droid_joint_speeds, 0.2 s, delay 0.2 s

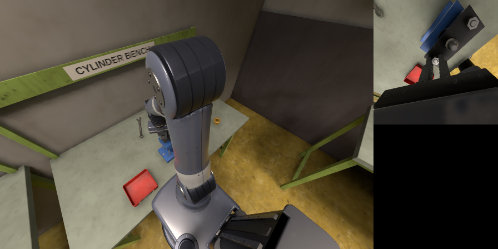R joints 11 15 116 0 49 -158, 352 -55 209, 0 0 -100, -54 -84 0, 16. Torso joints 541. Base. Camera -4 102 780, 46 -42 -78, -68 -73 0

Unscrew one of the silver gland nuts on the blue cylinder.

[0.00, 0.00, 0.00, 0.00, 0.00, -0.05, 0.72, 0.000, 0.000, 0.000, 0.00]
